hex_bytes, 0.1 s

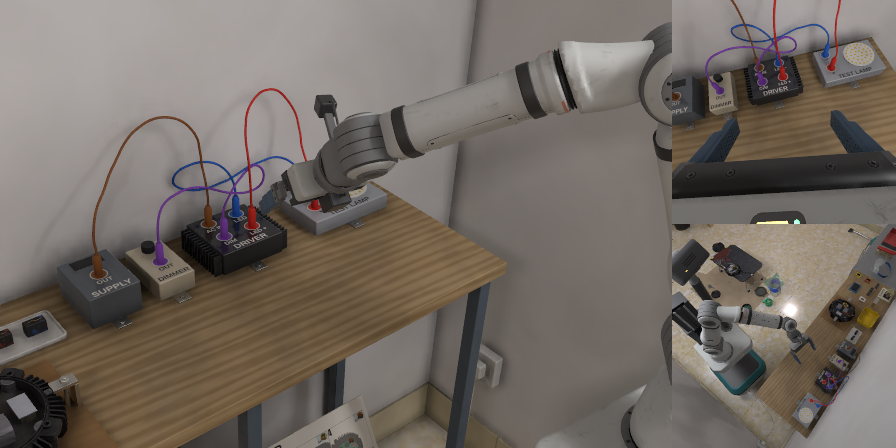R -23 656 1104, -35 70 62, 87 0 49, 110. Camera 850, 2 54 84, 100 -4 0

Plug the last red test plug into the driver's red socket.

done
